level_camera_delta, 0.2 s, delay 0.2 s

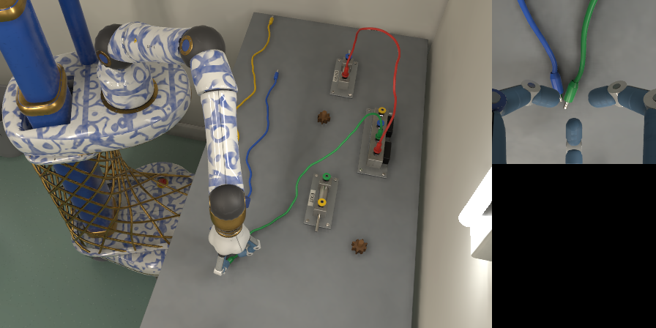R -37 1138 537, 0 100 0, 60 0 -80, 33, tips 0 -25 132, 21 12 133, -21 12 132. Base. Camera 1174, 0 82 58, 100 0 0

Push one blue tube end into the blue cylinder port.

R496500499500502501501t500500500i499500501m500500500 B500500500
